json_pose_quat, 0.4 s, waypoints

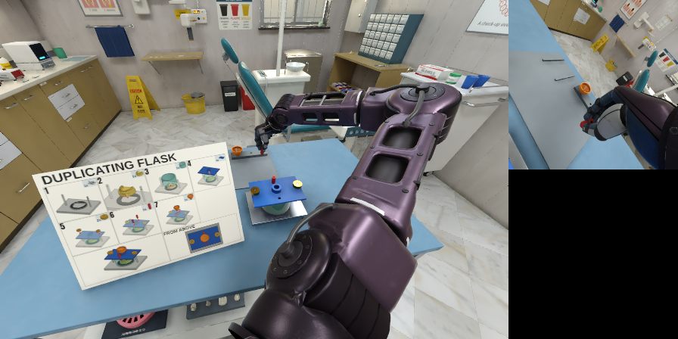R 366 -546 157, 0 -2 -100, 89 -45 1, 5, tips 13 30 104, 20 45 105, 5 49 105, -9 36 47, -18 35 43. Base. Head -57 41. Camera 96 -74 530, 41 -63 -66, -84 -54 0
{"arm": {"position": [0.366, -0.546, 0.157], "rotation": [0.010, 0.852, 0.524, -0.005], "gripper": 0.005, "thumb": [0.013, 0.030, 0.104], "index": [0.020, 0.045, 0.105], "middle": [0.005, 0.049, 0.105], "ring": [-0.009, 0.036, 0.047], "little": [-0.018, 0.035, 0.043]}, "base": [0.000, 0.000, 0.000], "head": [-0.999, 0.720]}

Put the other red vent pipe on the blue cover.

{"arm": {"position": [0.249, -0.446, 0.152], "rotation": [0.003, 0.755, 0.655, 0.000], "gripper": 0.000, "thumb": [0.014, 0.038, 0.102], "index": [0.019, 0.041, 0.104], "middle": [0.005, 0.044, 0.102]}, "base": [0.000, 0.000, -0.001]}
